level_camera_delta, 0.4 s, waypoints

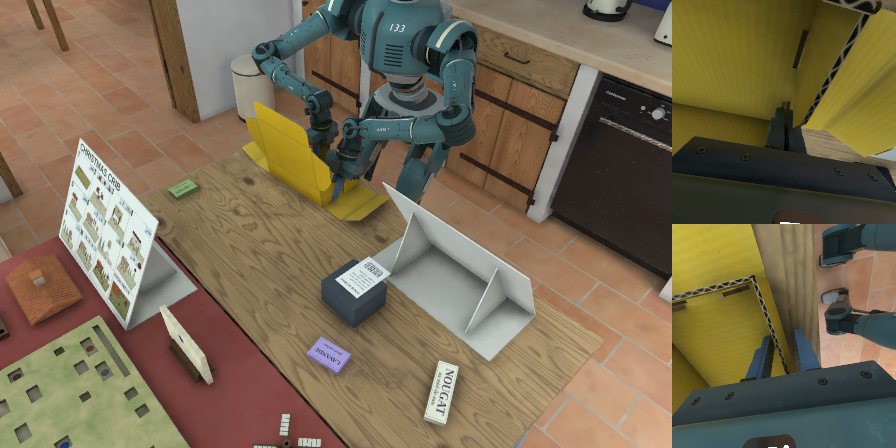R -43 998 1354, 0 100 -1, 72 1 69, 30. L -1 989 1162, -29 91 -30, 71 -1 -70, 2. Base. Camera 1816, 0 69 72, 100 0 0

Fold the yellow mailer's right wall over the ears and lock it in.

R492424502499508497540 L500505502501501499498 B500500500
